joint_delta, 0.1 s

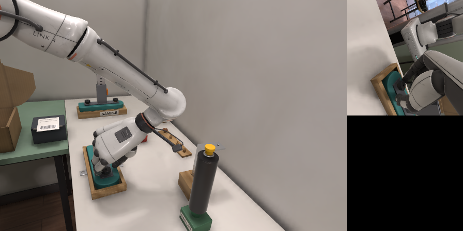R joints 13 34 91 -27 124 110, 499 -18 61, -1 52 -85, -100 1 1, 13, tips 22 36 177, 23 94 180, 9 47 117, -14 60 80, -30 59 73. Torso joints 378. Base. Camera 252 -506 494, 68 62 -40, 70 -71 10

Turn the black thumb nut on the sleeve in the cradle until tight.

R500462561526458518501t499498500i500497499m500500500r499501499l500500500 B500500500
